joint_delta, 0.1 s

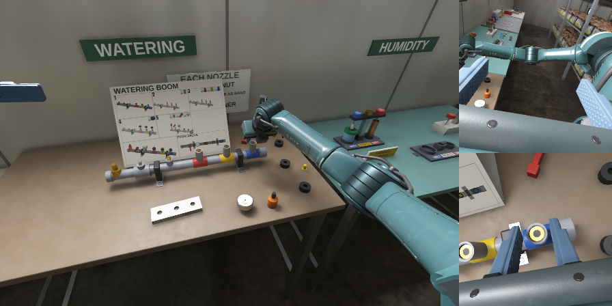R joints 61 27 -46 57 -143 64 25, 718 -291 117, 60 -6 -80, -9 -100 1, 34. L joints 42 28 5 116 -59 88 -23, 362 141 449, -8 -99 -7, -100 8 0, 110. Torso joints 457. Base. Camera 113 -24 548, 77 -22 -60, -28 -96 0

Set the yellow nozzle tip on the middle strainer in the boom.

R482540509573502535532500
